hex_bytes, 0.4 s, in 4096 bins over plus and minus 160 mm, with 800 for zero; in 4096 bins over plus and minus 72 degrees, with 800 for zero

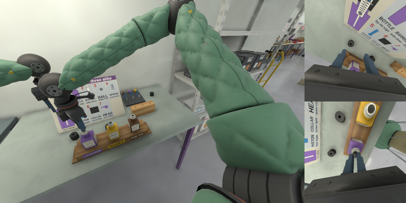R -324 367 316, 0 100 0, 83 0 -55, 11. L -468 328 414, 0 100 0, 69 0 72, 54. Base. Camera 540, 0 58 82, 100 -1 0

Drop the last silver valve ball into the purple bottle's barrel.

7FB80680E800800800EB97FE80B7FF80080080082F800800800
